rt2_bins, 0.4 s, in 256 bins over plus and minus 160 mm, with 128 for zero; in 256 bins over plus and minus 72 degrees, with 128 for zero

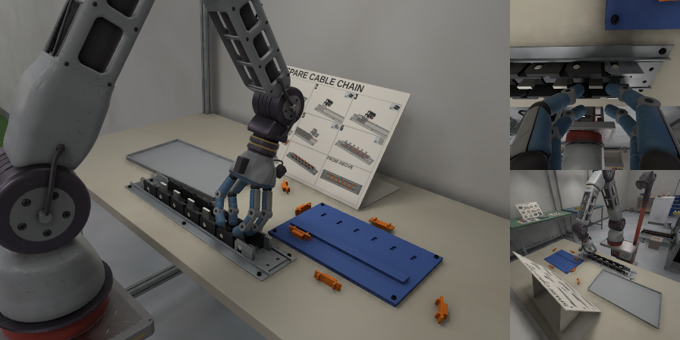R 628 -52 896, -42 1 -91, 1 -100 -1, 30, tips 18 -23 146, 18 24 146, -18 22 147, -18 -22 146. Base. Camera 154 -574 1341, 64 64 -42, 71 -70 3

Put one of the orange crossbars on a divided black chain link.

0 178 134 141 140 113 169 157 128 120 128 128 136 128 128 138 128 128 119 128 128 128 128
